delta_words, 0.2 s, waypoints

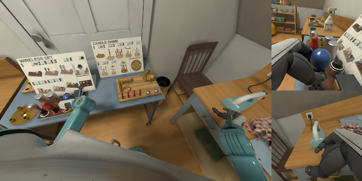R 442 447 212, 3 55 84, 100 0 -3, 25, tips 15 19 124, 15 75 126, 6 44 74. L -422 515 308, -41 66 64, 88 10 47, 24, tips 16 -26 124, 21 -65 125, 4 -66 125. Base. Camera 626, 0 80 60, 100 0 0

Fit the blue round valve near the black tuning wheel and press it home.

R right 0 open 1t500500500i500500500m500500500 L right 1 down 23 near 1 close 15t501479494i499513496m500509497 B500500500
